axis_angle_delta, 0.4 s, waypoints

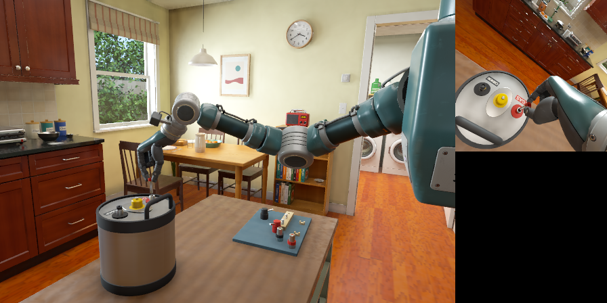R 699 -71 1081, 0 4 -100, 100 5 0, 1, tips 16 36 124, 16 58 126, 7 45 63, -10 43 56, -22 42 51. Base. Camera 147 521 1310, 46 -87 -19, -88 -47 2

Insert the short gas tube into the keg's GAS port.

position: -0.1 -0.1 -0.3; gripper: 0.0; thumb: 0.1 0.9 -0.3; index: 0.1 -1.0 -0.3; middle: 0.0 -0.1 0.0; ring: 0.0 -0.1 0.0; little: 0.0 0.0 0.0
